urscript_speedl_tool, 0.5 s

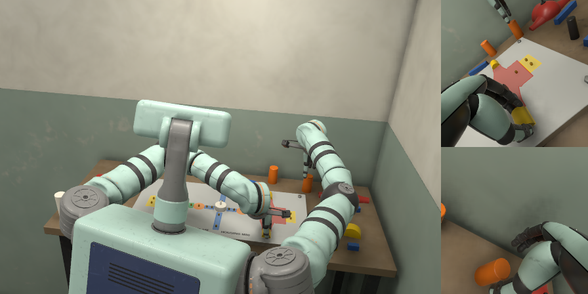R 327 680 1190, 0 100 -1, 46 1 89, 62, tips 13 2 105, 18 77 105, 3 77 105. L 163 730 924, 18 98 -2, -15 1 -99, 26, tips 13 -19 104, 18 -57 106, 4 -57 106. Base. Camera 760, 2 45 89, 100 -4 0

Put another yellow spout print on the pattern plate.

speedl(in_tool([-0.003, 0.000, 0.074, -0.02, 0.02, 0.02]), a=5) # right
rq_move(111) # right
set_thumb([0.000, 0.016, 0.000]) # right
set_index([0.000, -0.016, 0.000]) # right
set_middle([0.000, -0.020, 0.000]) # right
speedl(in_tool([0.002, 0.000, -0.004, 0.00, 0.00, 0.00]), a=5) # left
rq_move(156) # left
set_thumb([0.000, 0.024, 0.004]) # left
set_index([0.000, -0.019, 0.003]) # left
set_middle([0.000, -0.013, 0.003]) # left
set_base([0.000, 0.000, 0.000])
